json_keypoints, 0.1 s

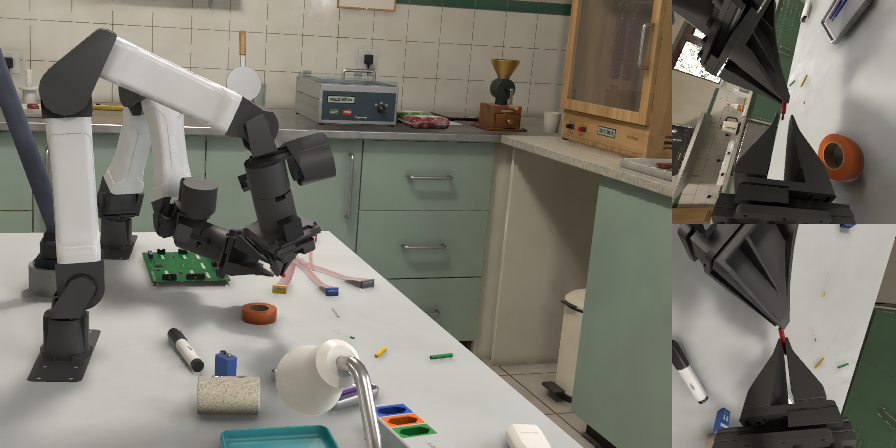R 355 -190 902, 26 21 -94, 87 37 33, 5. L 343 -159 892, 82 -55 -15, -25 -10 -96, 15. Camera 262 -1534 1277, 13 97 -22, 99 -12 6
{"right": {"points": [324.0, -215.7, 1014.7, 344.4, -194.8, 897.7, 366.5, -185.4, 906.0]}, "left": {"points": [244.2, -93.1, 910.8, 338.5, -160.7, 875.5, 347.1, -157.2, 909.4]}}

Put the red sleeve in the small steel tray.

{"right": {"points": [323.7, -215.7, 1014.7, 345.0, -194.5, 897.9, 365.9, -185.7, 905.7]}, "left": {"points": [243.2, -91.2, 911.0, 337.5, -158.8, 875.7, 346.1, -155.4, 909.6]}}
